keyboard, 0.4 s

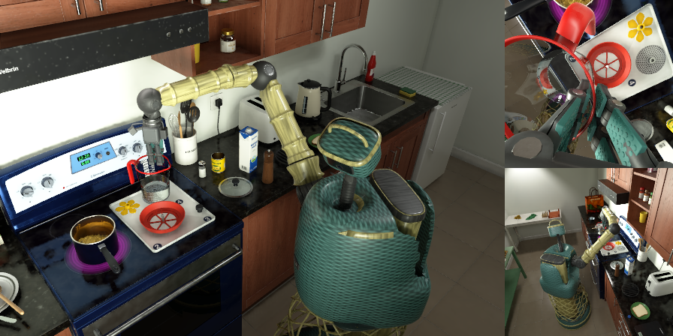R -336 864 1303, -1 100 -5, 7 5 100, 9. Base. Camera 1224, 1 57 82, 100 -2 0

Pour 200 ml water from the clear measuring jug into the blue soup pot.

> a23 f7 x9
